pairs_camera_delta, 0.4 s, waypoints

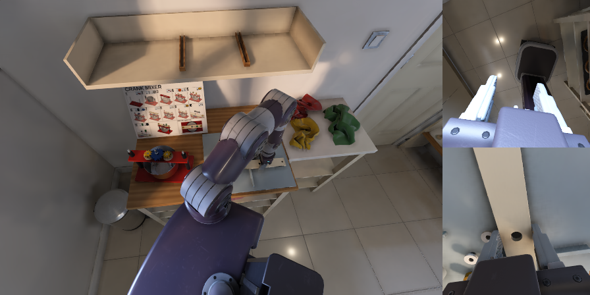R 207 83 970, -6 53 85, 11 85 -52, 48. L -393 465 422, 0 53 85, 40 -78 48, 60. Base. Head -67 58. Camera 897, 0 -53 -85

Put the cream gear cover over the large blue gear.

R: position x=-88 y=-60 z=-104 rotation rx=-0.3 ry=+1.3 rz=+0.7 grip=-10 | L: position x=+0 y=+0 z=+0 rotation rx=+0.0 ry=+0.1 rz=-0.1 | base forward=+0 left=+0 turn_left=+0.0 | head pan=+0.1 tilt=+0.0
